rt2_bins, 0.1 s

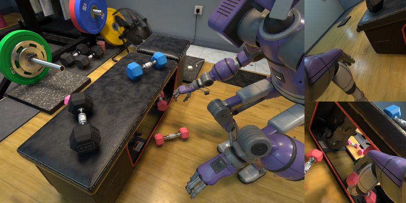R 230 -415 236, 15 -19 -97, 93 -31 21, 41, tips 15 19 124, 21 75 125, 4 74 125, -12 76 122. L 471 186 436, 0 0 -100, -100 0 0, 96, tips 15 12 123, 21 -106 124, 4 -106 125, -13 -107 122. Camera 737 395 1052, -27 -70 -66, -94 35 0

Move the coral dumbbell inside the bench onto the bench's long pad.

0 128 128 128 128 128 128 145 128 128 128 128 128 128 128 128 128 128 128 128 131 133 128 128 128 128 0 128 128 128 128 128 128 128 128 128 128 128 128
